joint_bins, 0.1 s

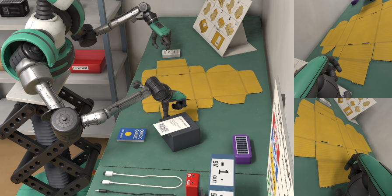R joints 54 44 -45 94 79 -63 -32, 557 -129 45, 5 8 -100, 45 89 9, 32, tips 16 14 112, 16 79 112, 6 44 74, -10 40 66, -22 39 60. L joints 7 44 25 103 74 -84 -40, 460 417 60, 4 -5 -100, -80 59 -6, 32, tips 16 -14 112, 16 -79 111, 6 -44 74, -10 -40 66, -21 -39 60. Torso joints 202. Base. Camera 708 -1508 982, -15 84 -53, 99 13 -8

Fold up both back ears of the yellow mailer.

127 128 128 128 128 129 127 80 128 127 126 128 129 127 128 127 129 129 128 129 128 128 128 131 128 124 123 130 128 120 83 128 129 125 128 127 126 128 129 129 127 128 129 128 128 129 128 128 128 128
